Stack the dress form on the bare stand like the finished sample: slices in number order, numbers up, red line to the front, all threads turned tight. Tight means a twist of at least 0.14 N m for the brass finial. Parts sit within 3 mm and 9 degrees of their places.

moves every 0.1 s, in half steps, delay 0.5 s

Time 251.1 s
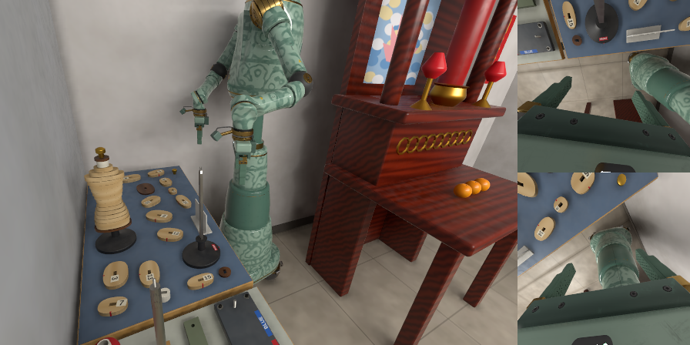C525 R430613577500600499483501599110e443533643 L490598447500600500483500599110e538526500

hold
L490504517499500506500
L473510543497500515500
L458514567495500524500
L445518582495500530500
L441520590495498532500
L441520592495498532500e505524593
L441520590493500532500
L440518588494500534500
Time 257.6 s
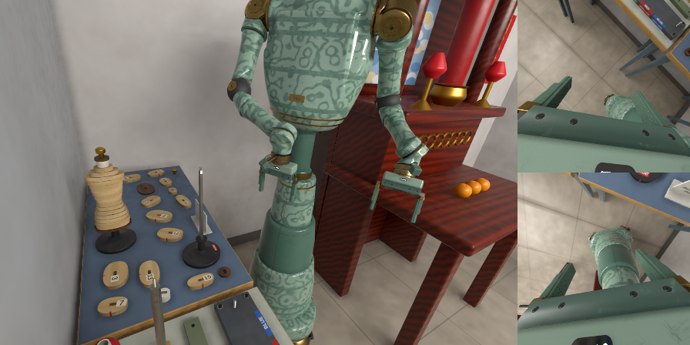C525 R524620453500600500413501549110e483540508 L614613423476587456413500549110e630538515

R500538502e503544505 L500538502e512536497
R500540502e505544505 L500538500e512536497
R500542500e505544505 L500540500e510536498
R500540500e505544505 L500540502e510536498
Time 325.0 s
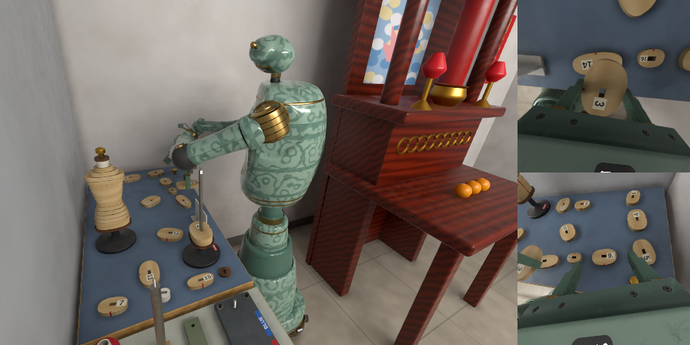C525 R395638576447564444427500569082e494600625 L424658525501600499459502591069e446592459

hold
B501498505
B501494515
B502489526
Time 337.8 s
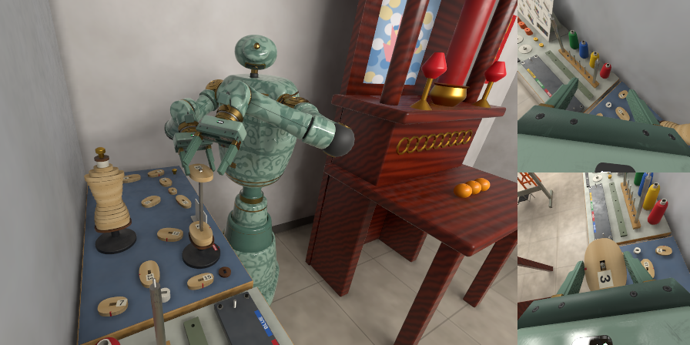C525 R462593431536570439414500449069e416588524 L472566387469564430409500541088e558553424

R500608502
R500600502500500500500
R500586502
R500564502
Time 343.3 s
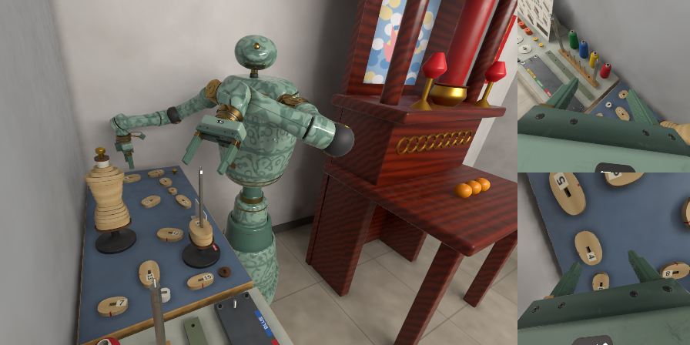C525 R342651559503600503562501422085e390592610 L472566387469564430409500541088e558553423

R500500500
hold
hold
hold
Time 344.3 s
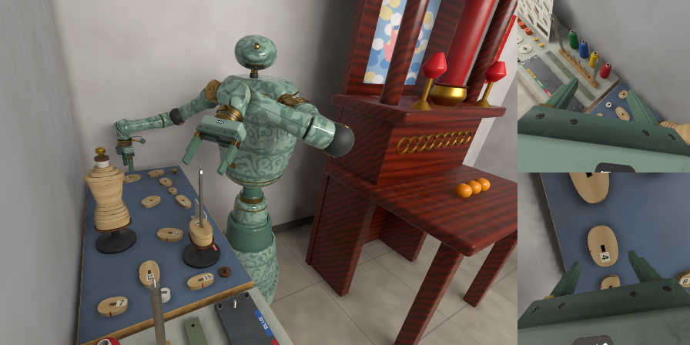C525 R337657565500600500566501425085e392594612 L472566387469564430409500541088e558553424

R502516500
R500504502
hold
R500498500500500500477
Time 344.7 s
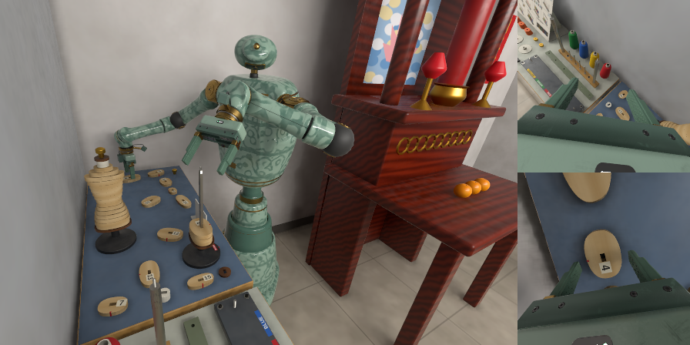C525 R338670565500600500566500425085e394599608 L472566387469564430409500541088e558553423

hold
hold
hold
hold
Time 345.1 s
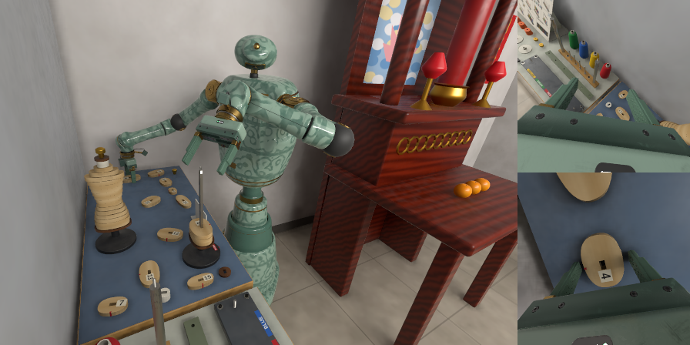C525 R338673565500600500566500425085e394600608 L472566387469564430409500541088e558553423

R500498502500500500496
R500492502
R500468500500504500500
R503444495500508500500
R512440483500518500500
R521448466500530500500
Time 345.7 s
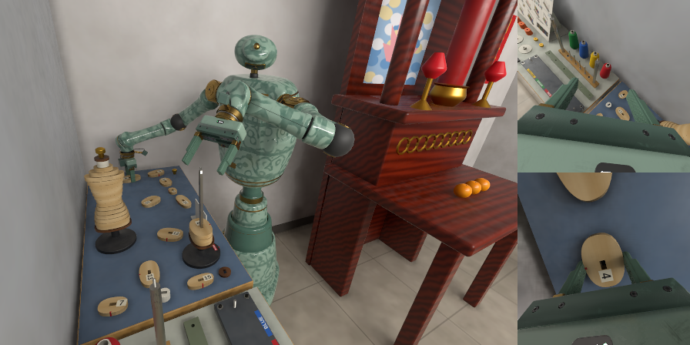C525 R338673565500600500566500425065e394600608 L472566387469564430409500541088e558553424

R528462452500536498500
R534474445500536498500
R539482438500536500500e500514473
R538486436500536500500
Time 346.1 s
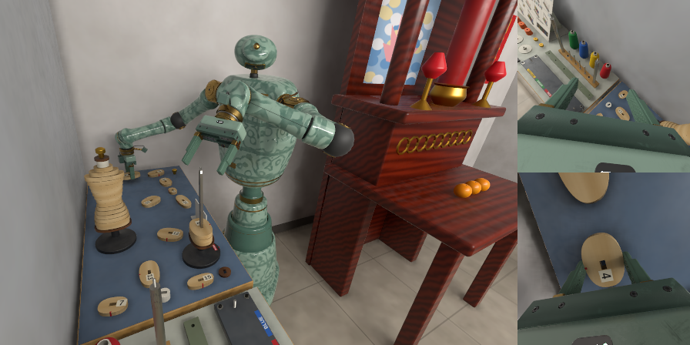C525 R339665564499600500563500422065e393596611 L472566387469564430409500541088e558553423

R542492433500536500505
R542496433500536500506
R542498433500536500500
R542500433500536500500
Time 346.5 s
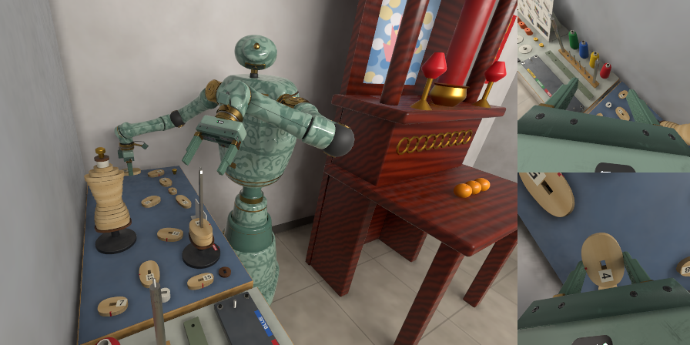C525 R345658554500600500540500409065e392597608 L472566387469564430409500541088e558553423

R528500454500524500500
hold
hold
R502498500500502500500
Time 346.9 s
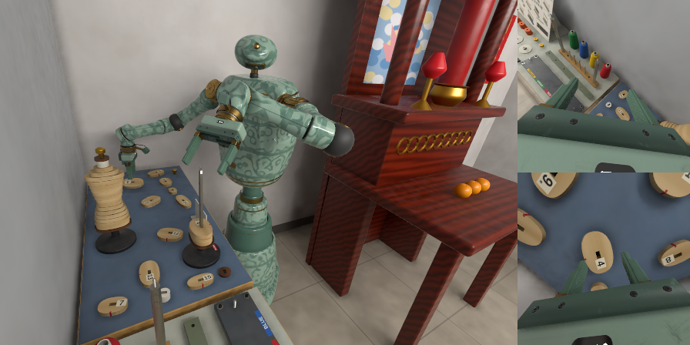C525 R354656539500600500514500401062e392600600 L472566387469564430409500541088e558553423

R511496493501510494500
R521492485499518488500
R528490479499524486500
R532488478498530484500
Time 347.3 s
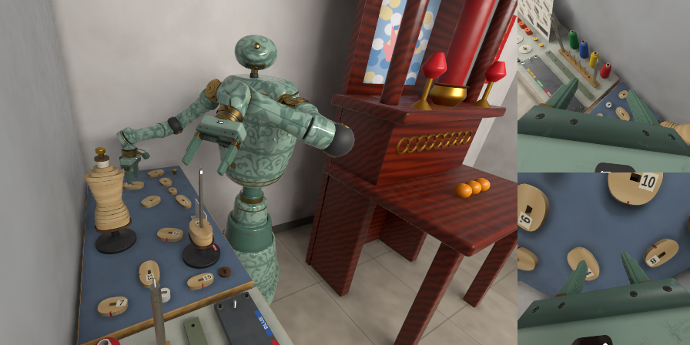C525 R358656532500600500500500400062e392602596 L472566387469564430409500541088e558553423

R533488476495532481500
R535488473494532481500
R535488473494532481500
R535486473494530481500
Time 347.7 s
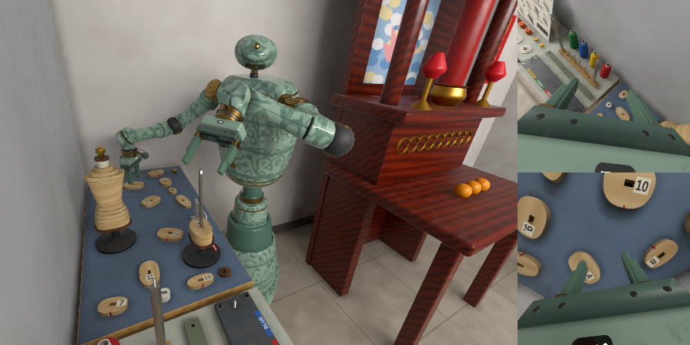C525 R361655529505600500491500400062e392602593 L472566387469564430409500541088e558553424

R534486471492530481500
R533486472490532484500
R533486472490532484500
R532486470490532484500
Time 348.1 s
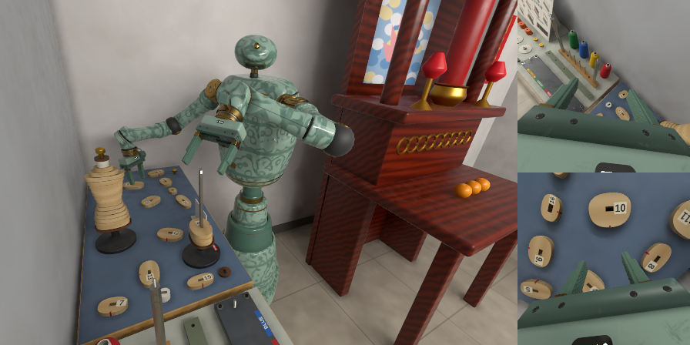C525 R369653524518598494467500406062e391601592 L472566387469564430409500541088e558553424

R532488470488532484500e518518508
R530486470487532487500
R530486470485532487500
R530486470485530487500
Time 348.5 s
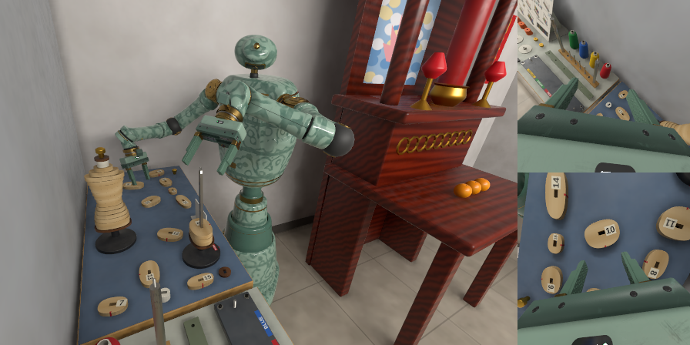C525 R376650518528594482446500416062e392602593 L472566387469564430409500541088e558553424

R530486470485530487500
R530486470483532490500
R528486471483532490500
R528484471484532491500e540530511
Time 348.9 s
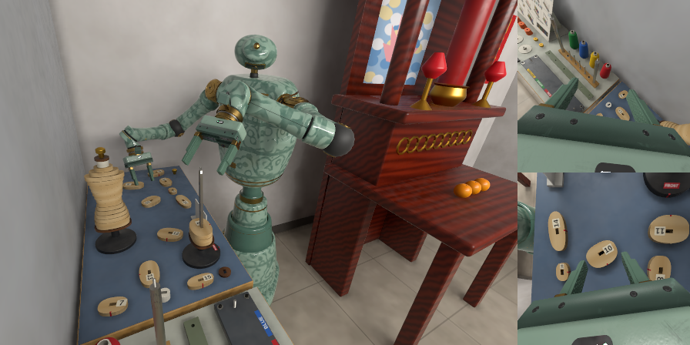C525 R382647511531589467427500432062e396606595 L472566387469564430409500541088e558553424

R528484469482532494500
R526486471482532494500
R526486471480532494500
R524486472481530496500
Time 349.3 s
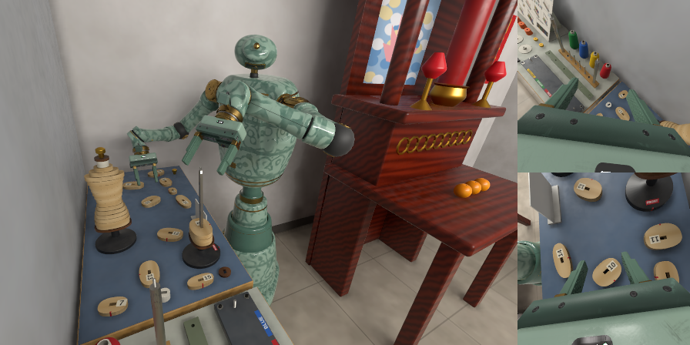C525 R389644504529581449413500451062e402610598 L472566387469564430409500541088e558553424

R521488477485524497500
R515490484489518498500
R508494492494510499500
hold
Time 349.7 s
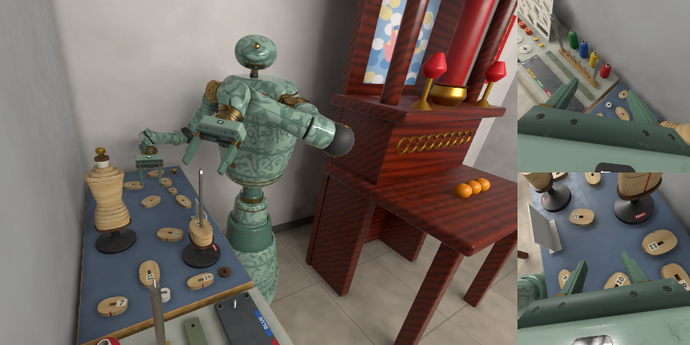C525 R394641498519572434404500473062e412617600 L472566387469564430409500541088e558553424

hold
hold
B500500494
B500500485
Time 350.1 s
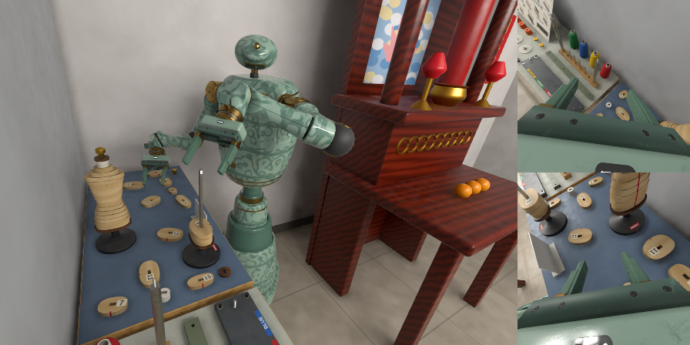C525 R398638493508565424401500489062e420621600 L472566387469564430409500541088e558553424

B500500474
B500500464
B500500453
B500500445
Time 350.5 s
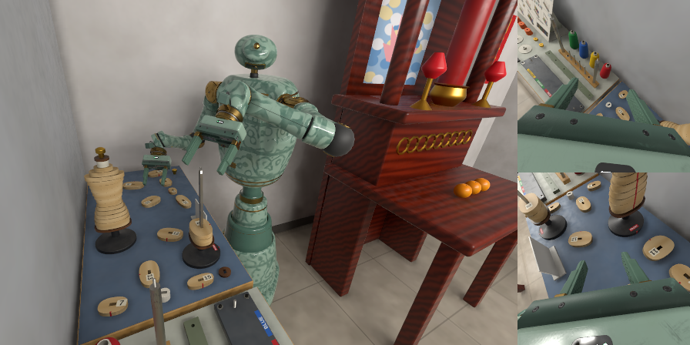C525 R398638494507565424400500490062e420621601 L471566387468564430409500542088e557553423

B500500438
B500499432
B500499426
B500500423
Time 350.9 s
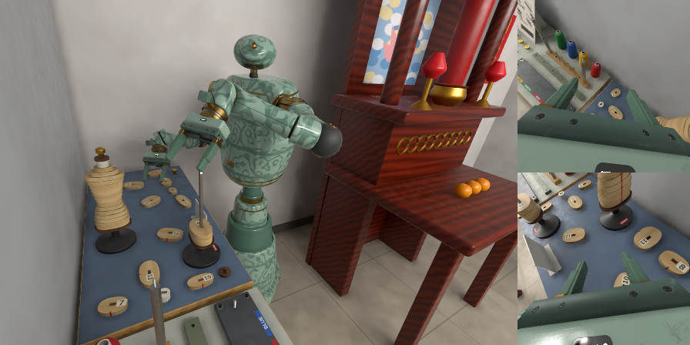C525 R393638505499565424400500501062e426621609 L454566391461564434414500551088e543553418

B500500421
B500500420
B500500422
B500500423
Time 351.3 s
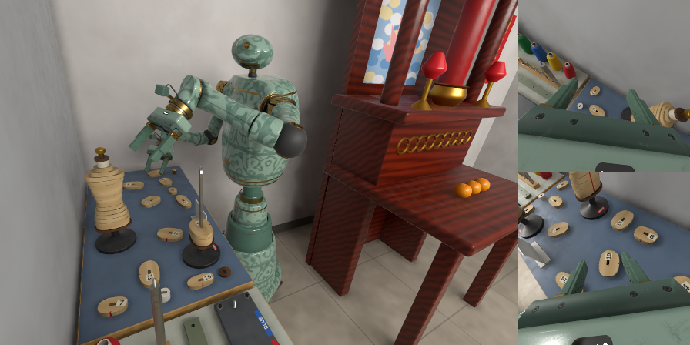C525 R386638529484565425402500521062e439621623 L423566405449564443426500567088e516553413

B500499430
B500499435
B500500442
B500500450
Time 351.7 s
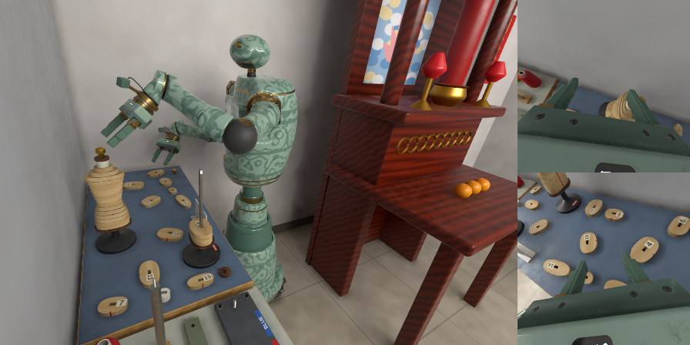C525 R384638557467565431410500544062e459621636 L391566428437564457444500583088e483553414

B500500460
B500500470
B500500480
hold
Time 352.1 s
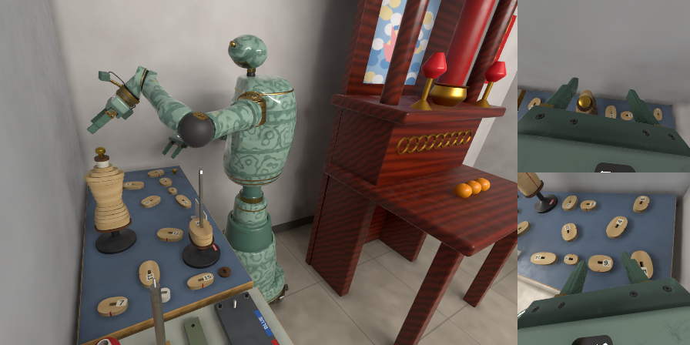C525 R388638581454564439420500561062e477621643 L369566453429564470462500592088e456553420

hold
hold
hold
hold
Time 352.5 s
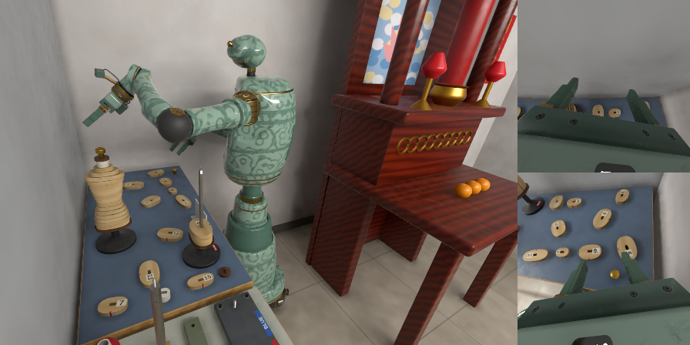C525 R391638591448564444427500568062e486621646 L360566466427564477471500596088e444553425

L503524522500500500496
L504550544500502500500
L504570561500504498500
L504578569501504498500
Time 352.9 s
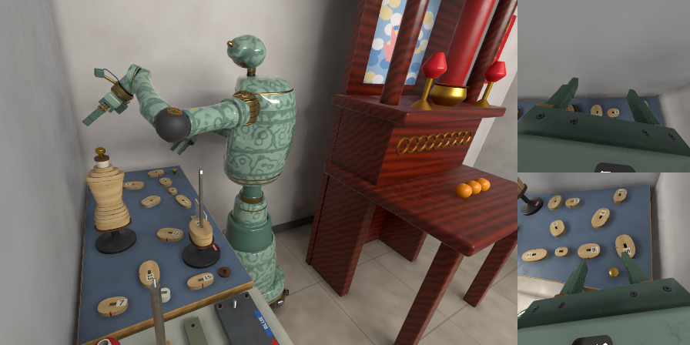C525 R391638592448565444427500568062e486621646 L360566466427564478471500596088e444553426

L505582575
L507584574501502498500
L507584574501504498500
L505582573
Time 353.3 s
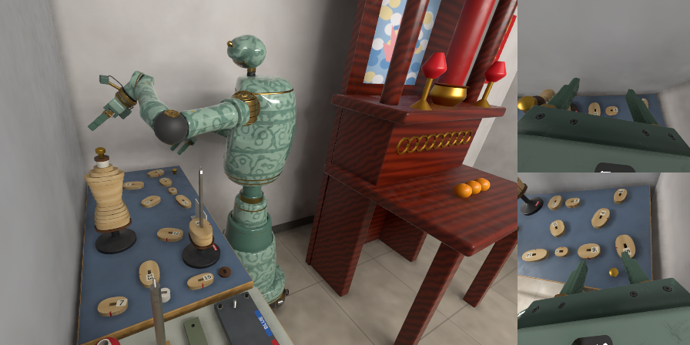C525 R391638592448565444427500568062e486621646 L360575474427565478472501596084e440556428

L505580573500504498500
L507582574500504498500e471542552
L506582572502504500500e475542553
L506584572502504500500e478546556
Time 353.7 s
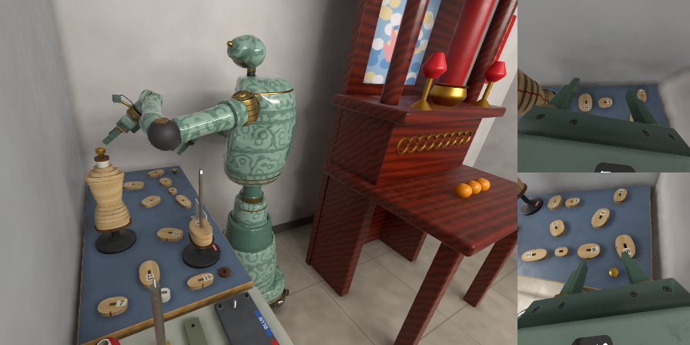C525 R391638592448565444427500568062e486621646 L361593490428566480474500597084e433565436

L505582573501504498500
L505582575
L507582574501504498500
L506580572e493540565
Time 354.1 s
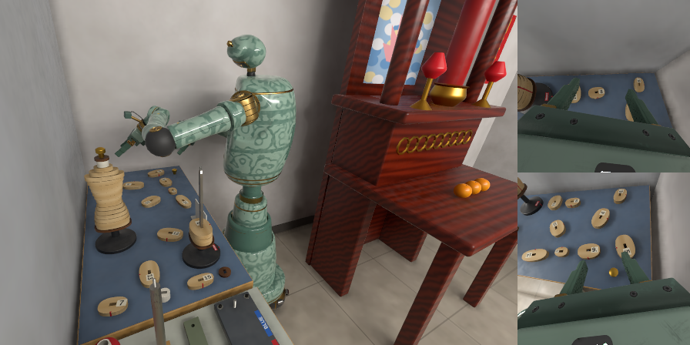C525 R391638592448565444427500568062e486621645 L362611506428567482476500597084e426575448

L505580573502504500500e493536569
L505582573502504500500e498534572
L506584572501504498500e503534575
L506576569501504498500e505530573
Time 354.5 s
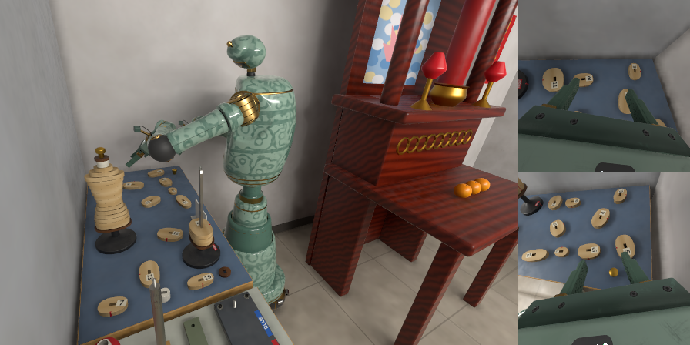C525 R391638592448565444427500568062e486621646 L363630522429568484478500598084e423586462

L505564558
L504546542
L501524522500502500500
L499508506
